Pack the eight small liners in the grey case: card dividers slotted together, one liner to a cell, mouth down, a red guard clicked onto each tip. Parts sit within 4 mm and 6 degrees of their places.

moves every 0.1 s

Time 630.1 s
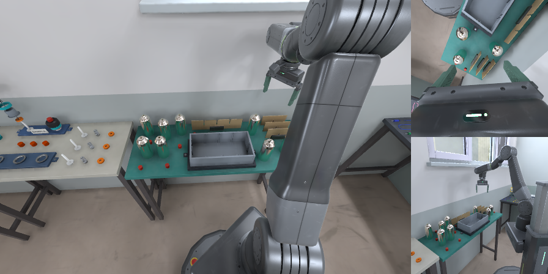C549 R570612396500600500435500576110e545519314

R500499499
B499505500
B498518500
B496534500
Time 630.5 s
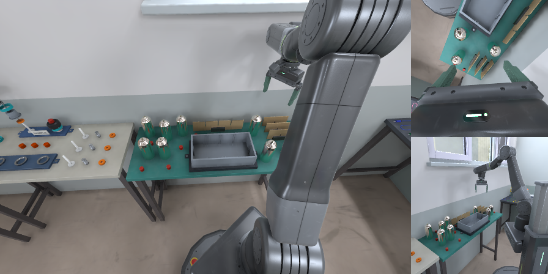C549 R570611397500600500435500576110e545520314

B494545500
B494549500
B494545499
R501499498 B495535499
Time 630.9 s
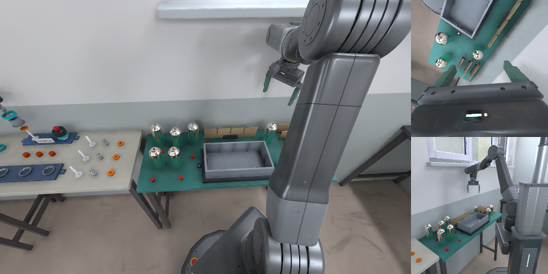C549 R571612396500600500435500576110e547519312

B498519500
hold
hold
hold
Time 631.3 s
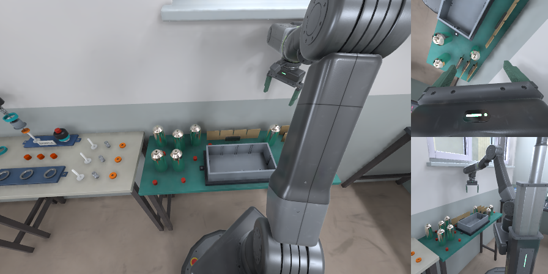C549 R571611396500600500435500576110e545519313

hold
hold
hold
hold
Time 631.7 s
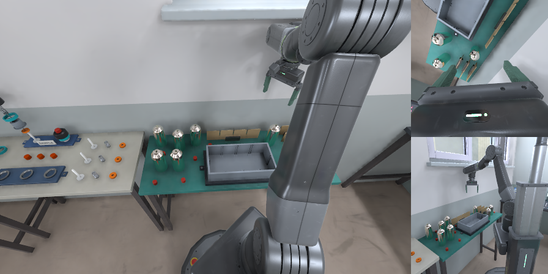C549 R570612396500600500435500576110e545519314

R491512499500505500500
R480526501500510500460
R473535502500513500460
R470539501500515500460
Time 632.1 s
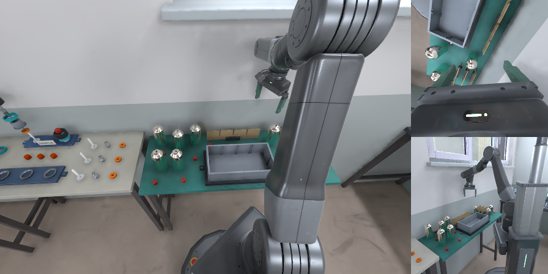C549 R563622397500600500445500584110e542521317

R469541501501516500500
R469541502501516500460
R469541501500516500460
R469542501500517500460
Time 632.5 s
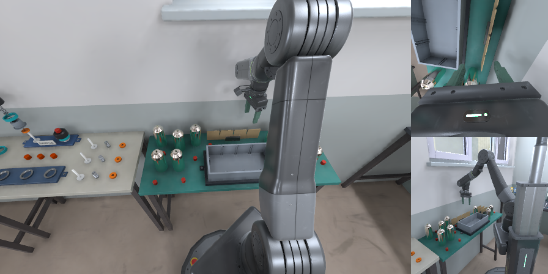C549 R547643399501600499471501596056e536527325

R469541502501517500460
R470540502501516501477
R474534502501513501500
R480526501500510500500
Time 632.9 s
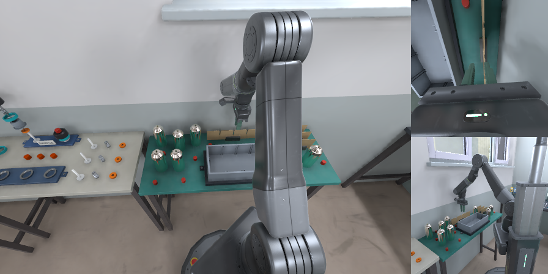C549 R535660400500600500493500600022e529534334

R489514499500506500500
R497504499
hold
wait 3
R500498498
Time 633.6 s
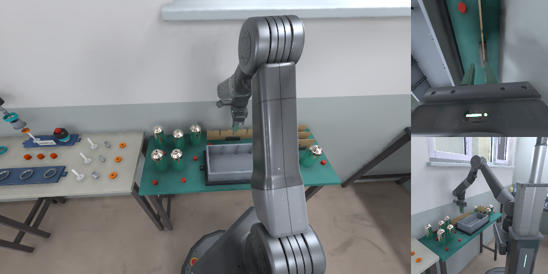C549 R533662400500600500496500600022e527536336

hold
hold
hold
R501513505500499500500
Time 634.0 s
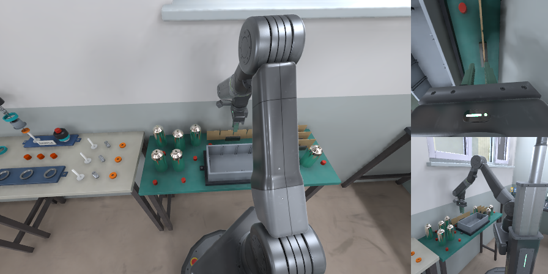C549 R533663400500600500496500600022e527536336

R501526511500498500500
R501529509
R501523502
R501512499
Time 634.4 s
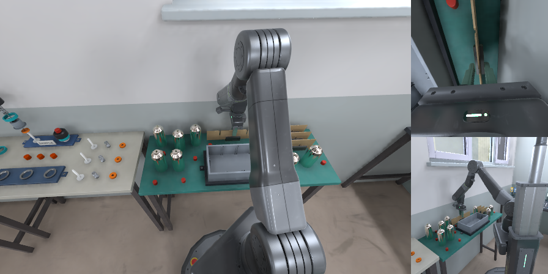C549 R534674403500600499495501600022e527544343

hold
hold
R500499498501500500478
hold
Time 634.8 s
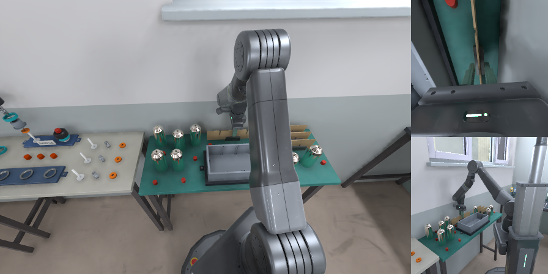C549 R534675403500600500495500600022e527545344

R500499499
hold
hold
hold
R500497499
